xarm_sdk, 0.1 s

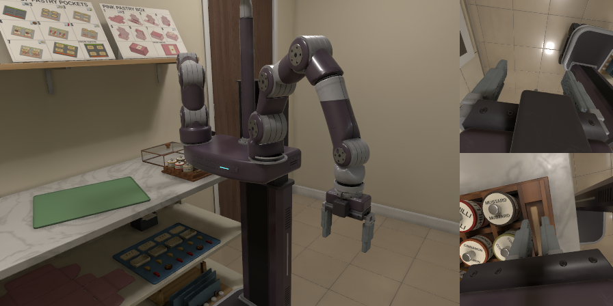R -105 -326 49, -35 -2 -94, -6 100 0, 19. L 172 528 96, 0 0 -100, 0 -100 0, 94. Base. Camera 885 858 542, -67 -69 -27, -71 71 -4
right.set_servo_cartesian([-105.1, -326.3, 49.4, 179.8, -20.4, -176.7])
right.set_gripper_position(169)
left.set_servo_cartesian([172.0, 527.6, 95.8, 179.9, 0.0, 0.0])
left.set_gripper_position(850)
base.move(0.0, 0.0, 0.0)

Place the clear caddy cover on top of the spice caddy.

right.set_servo_cartesian([-105.8, -327.6, 71.5, 179.8, -20.4, -176.7])
left.set_servo_cartesian([171.8, 527.7, 95.8, 180.0, 0.0, 0.0])
base.move(0.0, -0.1, 0.0)
